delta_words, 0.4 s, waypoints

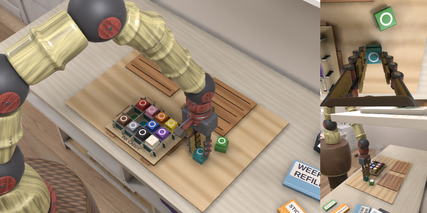R 33 1227 842, 0 100 1, 74 0 -67, 29. Base. Camera 2109, -5 77 63, 100 7 0

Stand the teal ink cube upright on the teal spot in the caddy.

R left 16 up 45 away 11 close 6 B500500500
